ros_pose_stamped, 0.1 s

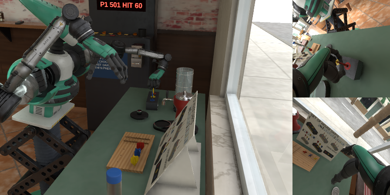R 403 -328 406, 0 0 -100, 100 0 0, 96, tips 15 -12 123, 21 106 124, 4 106 125, -13 107 122, -28 104 102. L 462 506 78, 8 -7 -99, 64 77 0, 0, tips 18 -37 105, 21 -54 108, 7 -45 63, -10 -43 56, -22 -42 51. Base. Camera 662 -1153 669, -14 92 -36, 99 16 2
right_pose: {position: {x: 0.4027, y: -0.3276, z: 0.4059}, orientation: {x: -0.707, y: -0.707, z: -0.003, w: 0.001}}
right_gripper: {position: 0.0960}
right_thumb: {thumb_x: 0.0150, thumb_y: -0.0121, thumb_z: 0.1231}
right_index: {index_x: 0.0211, index_y: 0.1057, index_z: 0.1242}
right_middle: {middle_x: 0.0040, middle_y: 0.1063, middle_z: 0.1253}
right_ring: {ring_x: -0.0125, ring_y: 0.1067, ring_z: 0.1216}
right_little: {little_x: -0.0281, little_y: 0.1044, little_z: 0.1022}
left_pose: {position: {x: 0.4618, y: 0.5063, z: 0.0778}, orientation: {x: 0.340, y: 0.939, z: -0.019, w: 0.049}}
left_gripper: {position: 0.0000}
left_thumb: {thumb_x: 0.0183, thumb_y: -0.0373, thumb_z: 0.1053}
left_index: {index_x: 0.0214, index_y: -0.0543, index_z: 0.1077}
left_middle: {middle_x: 0.0066, middle_y: -0.0453, middle_z: 0.0625}
left_ring: {ring_x: -0.0105, ring_y: -0.0426, ring_z: 0.0559}
left_little: {little_x: -0.0220, little_y: -0.0422, little_z: 0.0507}
base: {forward: 0.0000, left: 0.0000, turn_left: 0.000}

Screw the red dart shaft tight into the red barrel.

right_pose: {position: {x: 0.4028, y: -0.3267, z: 0.4060}, orientation: {x: -0.707, y: -0.707, z: -0.002, w: 0.001}}
right_thumb: {thumb_x: 0.0149, thumb_y: -0.0120, thumb_z: 0.1231}
left_pose: {position: {x: 0.4601, y: 0.5064, z: 0.0754}, orientation: {x: 0.448, y: 0.893, z: -0.025, w: 0.040}}
left_thumb: {thumb_x: 0.0210, thumb_y: -0.0464, thumb_z: 0.1012}
left_index: {index_x: 0.0208, index_y: -0.0450, index_z: 0.1024}
left_middle: {middle_x: 0.0067, middle_y: -0.0445, middle_z: 0.0632}
left_ring: {ring_x: -0.0107, ring_y: -0.0428, ring_z: 0.0557}
left_little: {little_x: -0.0216, little_y: -0.0422, little_z: 0.0505}
base: {forward: 0.0001, left: 0.0001, turn_left: 0.000}
